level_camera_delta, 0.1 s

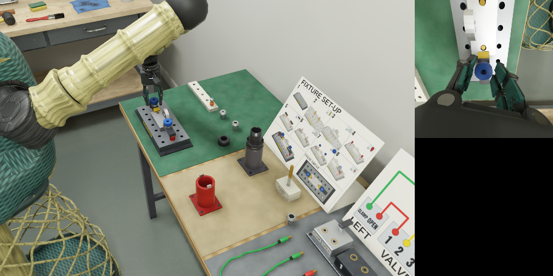R -228 943 1336, 0 100 -1, -99 0 -14, 41. Camera 1894, 0 66 75, 100 0 0

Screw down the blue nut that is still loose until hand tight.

R500501500500449501500
